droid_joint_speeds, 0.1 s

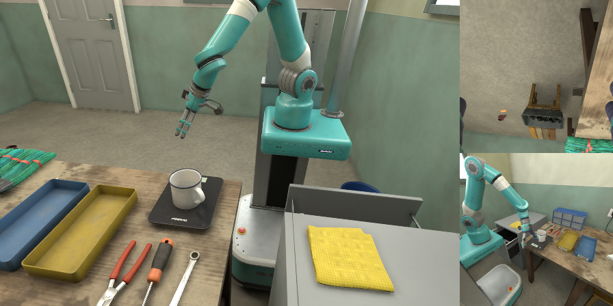R joints 54 19 122 -54 38 -25, 210 -347 157, -17 -40 -90, 99 -7 -16, 106, tips 0 -64 122, 10 63 123, -10 62 123. Torso joints 484. Camera 947 -92 512, -84 -13 -52, -16 99 2

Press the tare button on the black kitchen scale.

done
